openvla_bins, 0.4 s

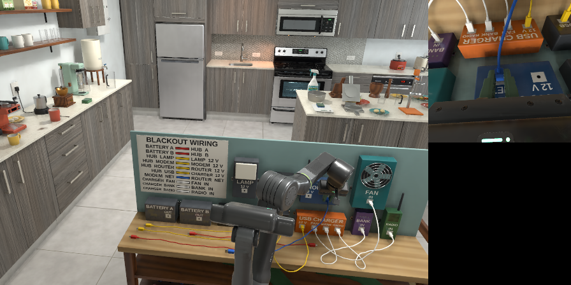R 493 245 1404, 4 60 80, -99 -6 10, 14. Base. Camera 983, 2 -92 -40

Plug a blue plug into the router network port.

129 127 133 128 128 128 0 128 128 128
